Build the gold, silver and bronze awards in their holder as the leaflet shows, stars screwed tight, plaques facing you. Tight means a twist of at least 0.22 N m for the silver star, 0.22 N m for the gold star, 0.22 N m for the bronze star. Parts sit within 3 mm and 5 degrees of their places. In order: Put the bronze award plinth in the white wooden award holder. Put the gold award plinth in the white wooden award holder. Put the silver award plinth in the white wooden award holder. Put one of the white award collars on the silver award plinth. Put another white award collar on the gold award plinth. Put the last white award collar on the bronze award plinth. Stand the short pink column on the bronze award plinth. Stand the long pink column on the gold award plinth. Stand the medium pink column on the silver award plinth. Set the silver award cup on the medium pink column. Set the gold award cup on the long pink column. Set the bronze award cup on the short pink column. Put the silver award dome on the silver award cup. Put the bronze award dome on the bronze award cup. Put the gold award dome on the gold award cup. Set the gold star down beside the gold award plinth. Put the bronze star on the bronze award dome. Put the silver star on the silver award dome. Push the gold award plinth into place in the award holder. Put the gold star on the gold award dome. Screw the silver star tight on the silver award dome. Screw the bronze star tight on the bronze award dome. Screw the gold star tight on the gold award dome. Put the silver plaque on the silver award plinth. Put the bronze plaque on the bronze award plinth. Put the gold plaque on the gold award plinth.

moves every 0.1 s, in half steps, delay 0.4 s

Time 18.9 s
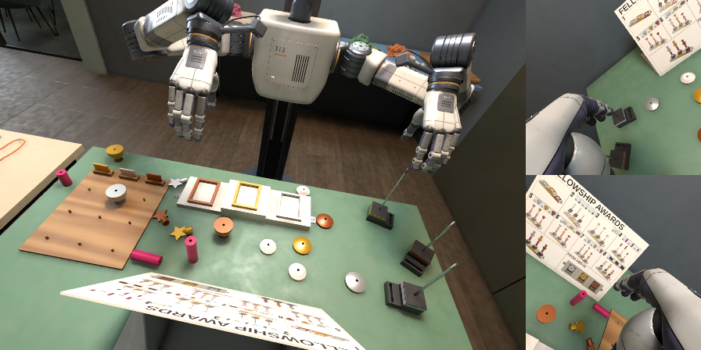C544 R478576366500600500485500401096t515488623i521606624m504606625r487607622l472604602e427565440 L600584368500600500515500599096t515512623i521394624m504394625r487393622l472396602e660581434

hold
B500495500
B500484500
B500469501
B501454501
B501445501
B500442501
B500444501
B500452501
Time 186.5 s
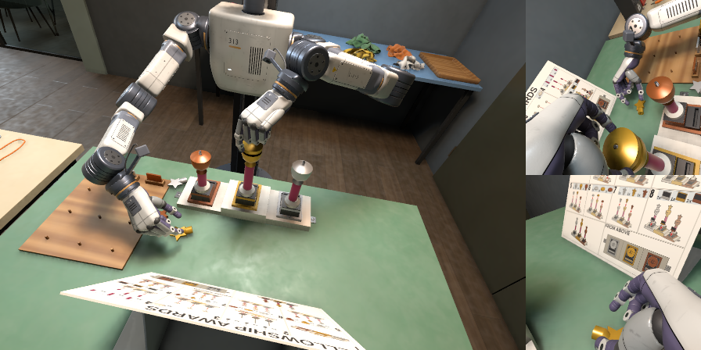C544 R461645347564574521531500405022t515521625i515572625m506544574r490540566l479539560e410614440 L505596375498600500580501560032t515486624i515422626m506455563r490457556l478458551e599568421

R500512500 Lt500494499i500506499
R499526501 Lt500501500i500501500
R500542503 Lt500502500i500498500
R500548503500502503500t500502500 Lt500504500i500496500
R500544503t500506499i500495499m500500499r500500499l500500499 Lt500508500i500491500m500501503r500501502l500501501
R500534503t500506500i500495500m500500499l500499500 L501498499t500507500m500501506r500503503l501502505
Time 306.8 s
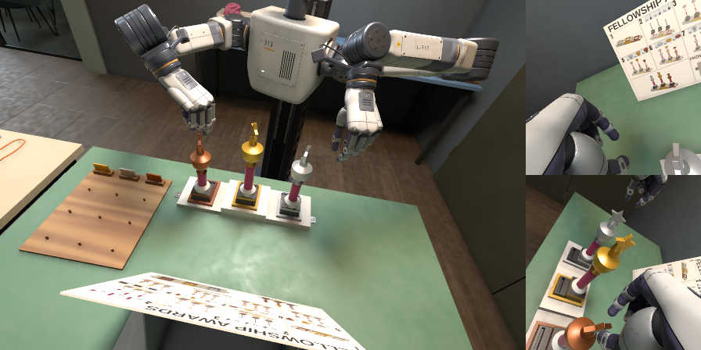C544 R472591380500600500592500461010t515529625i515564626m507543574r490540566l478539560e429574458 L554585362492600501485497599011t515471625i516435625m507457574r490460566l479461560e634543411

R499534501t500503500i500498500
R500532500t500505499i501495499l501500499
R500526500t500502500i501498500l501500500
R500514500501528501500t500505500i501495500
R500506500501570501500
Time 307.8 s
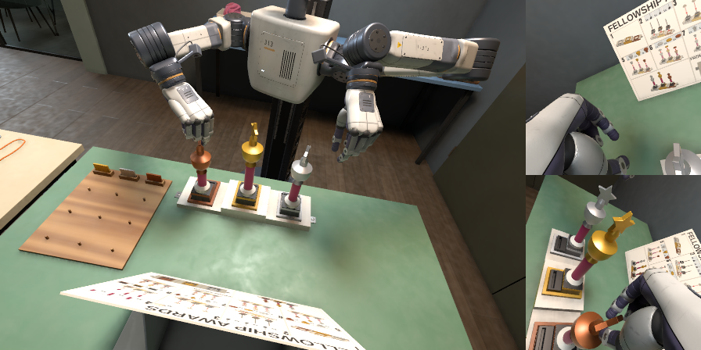C544 R472599380499600501577501436003t514533625i516560626m507543574r490540566l479539560e424578462 L554585362492600502485497599011t515471625i516435625m507457574r490460566l479461560e634543411

R501498499499618501500i500471482m500500497r500500497
R501498499500620500500t515532483m500500497r500500497l501501497
R501498499500622500500t517532483m500500497r500500497e567468442
R500498500501622501500m500500497r500500497l500500498e578442443
R500498500503622503500t518532482m500500497r500501497l500500498e589412449
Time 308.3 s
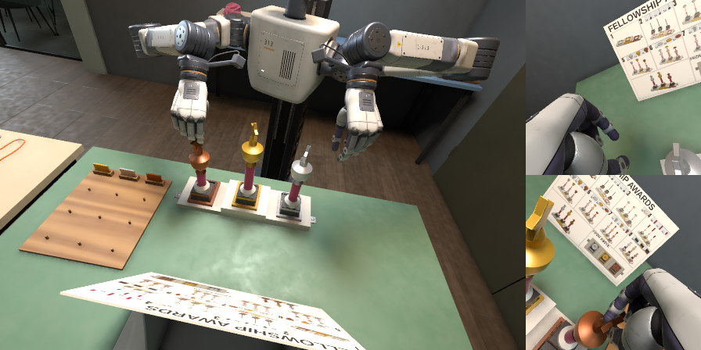C544 R472599380500600501493501400000t507540622i518553623m507543571r490540563l479539557e420573466 L554585362492600501485497599011t515471625i516435625m507457574r490460566l479461560e634543411

R499500501503620503500t518530484i505473484m500500497l500500498e599400456
R499500501501622501500t518523490i503480490m500500497r500501497l500501498e610410459
R499500501501620501500t510513496i501489495m500500499r500500499l500500499e611448461
R499502501503620500500t500502500i501499500m500500502r500499501l500500501e617470464
R499494501501594501500t498500499i501501500m500500502e601472476
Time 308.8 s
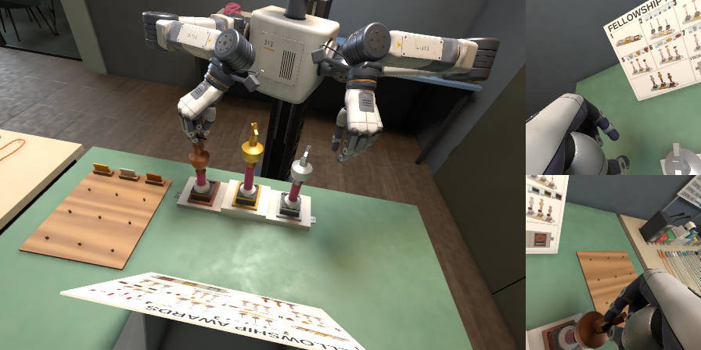C544 R472599380501600500412501452000t507540622i518553624m507544566r490540559l479540553e435562454 L554585362492600502485497599011t515471625i516435625m507457574r490460566l479461560e634543411

R500476500499536501500t498498499i500504500
R500468500500472500500t502494500i499508501m500500502r500500502l500500502e483478514
R499476501500418497500t506492501i498510501m500500505r500500503l501499504e428480529
R499492501499388499500t506494502i497510501m500500506r500499503e407470547
R499500501499376499500t505497501i498504500m500500502r500500502l500499504e398468558
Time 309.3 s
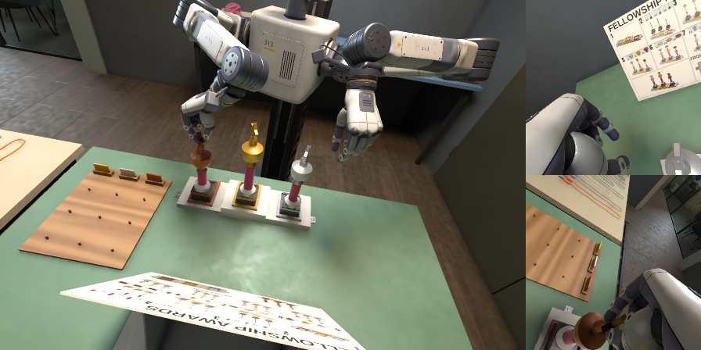C544 R472598380500600500408500539000t506536623i518554624m507544566r490540558l478540553e461548445 L554585362492600502485497599011t515471625i516435625m507457574r490460566l479461560e634543411

R501502501500374500500i499500500m500500502r500500502l500500502
R503498500500374500500t502500500m499500502r500500502l500500502
R500500500499376499500r500500502
R500500500499374499500m500500502r500500502
R499502501499376499500
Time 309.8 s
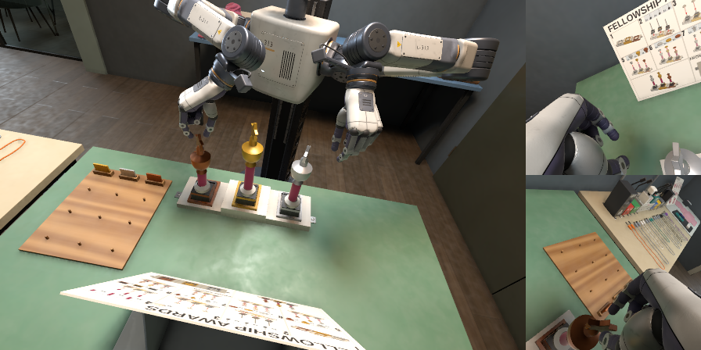C544 R472595380500600500406501466011t513529624i515566625m507543571r490539562l479539558e448541453 L554585362492600501485497599011t515471625i516435625m507457574r490460566l479461560e634543411

R500500500499382499500r500501501e434548546
R499500499500388497500r500501501
R499498496500392497500
R500500497500394497500
R500500497500394497500e504580475
